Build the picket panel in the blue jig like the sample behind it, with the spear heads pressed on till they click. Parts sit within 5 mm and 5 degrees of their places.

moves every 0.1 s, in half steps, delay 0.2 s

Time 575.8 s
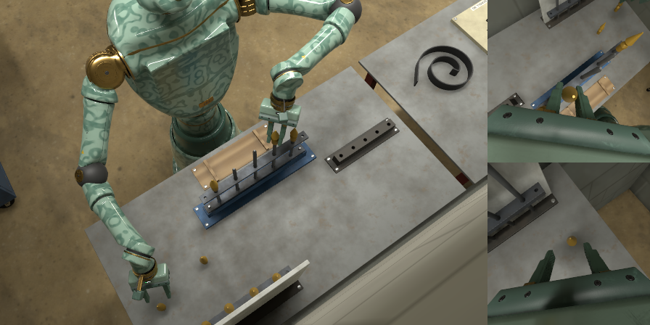C568 R414833266509587451402500481056e368788352 L507787375486587453404500528023e559740458

L500532502
L500528502
L498528502
L500522500
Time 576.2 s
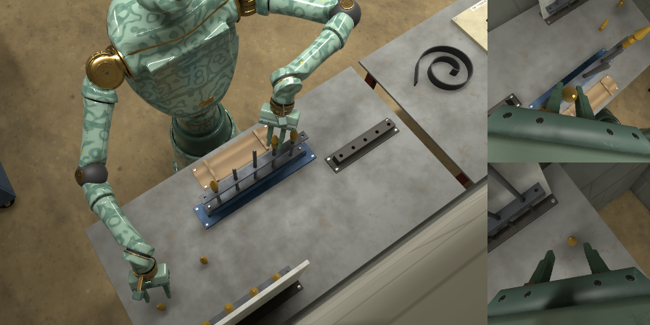C568 R414832266509586451402500481056e368788352 L507792375486586451404500528023e559744458

hold
hold
R499522486 L502510500
R498544472502500500494 L500500500504500500519
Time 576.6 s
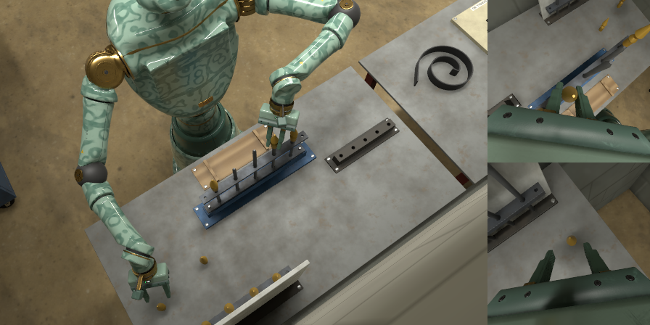C568 R414833266509586451402500481056e368788352 L507792375487586451404501528023e559745458

R500560466 L500498500
R500564468
R501554478
R501538486
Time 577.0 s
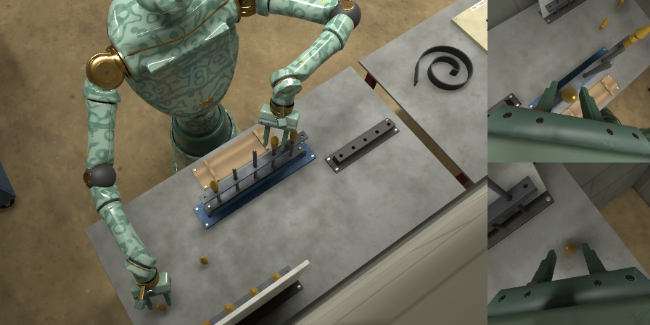C568 R414845259510587452402500481050e378789351 L507792375487587453404500528042e559744458

R501518492
hold
hold
R498500502500500502460
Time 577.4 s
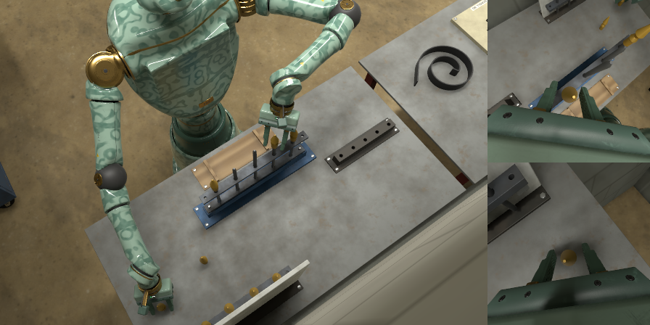C568 R414850257510587451402500481050e384788350 L507792375487587453404500528042e559744458

R498500500500500502460
R500500500500500500460 L500500500
R502500502500500500490
R500500502500500500490 L500498504
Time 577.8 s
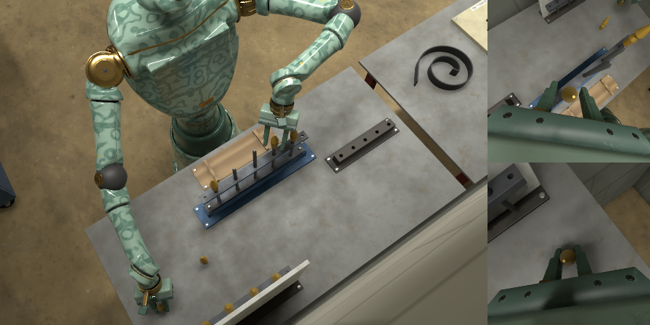C568 R414850257509587451402500481023e384787350 L507792375487587453404500528042e559744458

R500500502500500500490 L505486520
L514470535
L527452548
R500494500 L538440556
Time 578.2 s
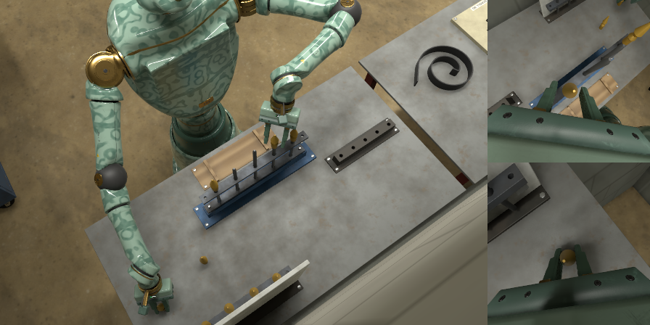C568 R414850257509587451402500482023e384788350 L508789379487587452404500528042e560742462

R502474500 L550434555
R504446504 L557436548
R513424521500494498500 L565444550
R524410537500486498500 L572456556
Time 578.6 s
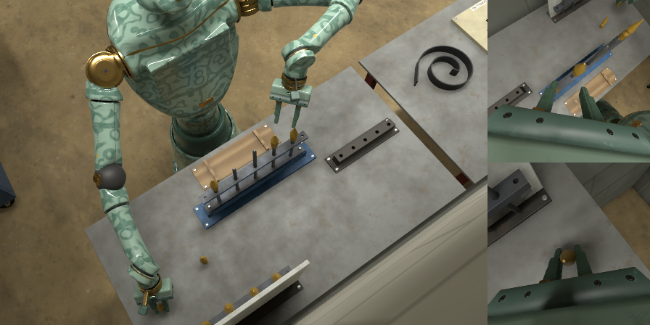C568 R415843258509587452402500481023e381787350 L520774392486587452404500528042e563737478

R533410550500480500500 L578474559
R540416560500478500500 L580492559
R544422563500476498500 L580514559
R546424567502474498500 L576530557
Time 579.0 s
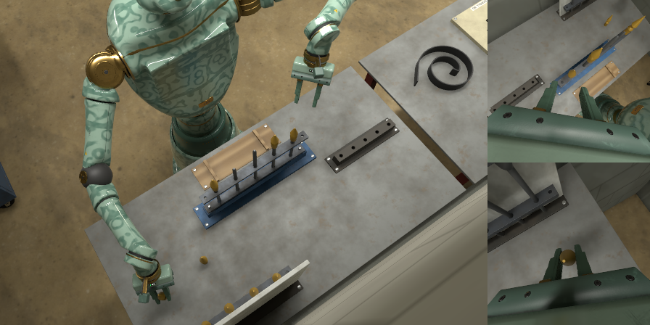C568 R422824270516587453406499466023e370788352 L536770404486587452404500528042e562739496

R547426569502472500500e478484495 L569540552
R551428573502472500500e484482493 L561546546
R551434575502472500500 L546540535
R553438577502470500500 L530528524
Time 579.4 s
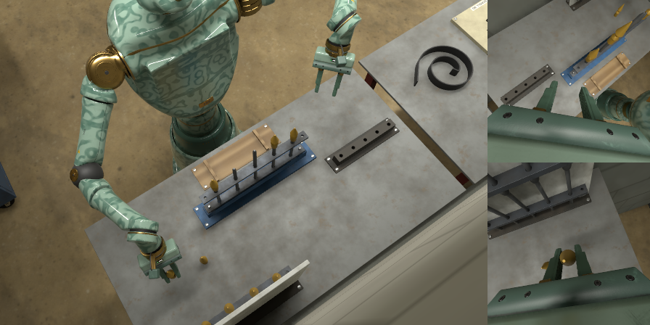C568 R431811283524587457413499450023e365785351 L549778414486587452404500528042e559745511

R553438579500468500500 L515516511500500498500
R553442581500468498500 L504506504
R555446583502468498500
R558448584502468500500
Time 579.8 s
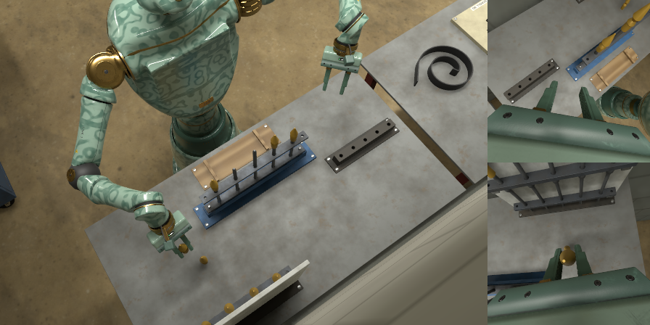C568 R443798300533587463427499432023e366782349 L553782417487587452404501528042e558746515

R560450588502468500500
R558454590500466500500
R558460592500466500500e541488487
R560466592502466500500e549490489
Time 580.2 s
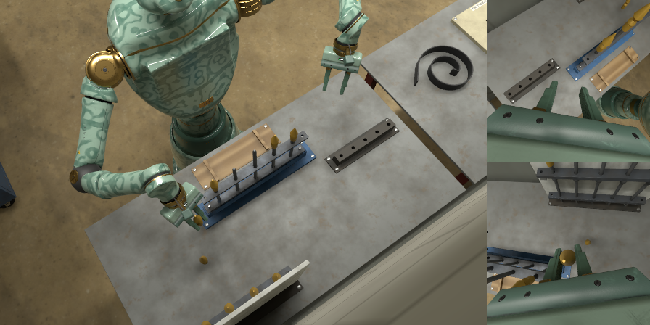C568 R455788319541587472445499416023e371777346 L553782417487587452404501528042e558746515

R562472596502464500500e554490491
R560480596500464500500e554492493
R558488596500466500500e556498496
R556498591502468500500e558504502
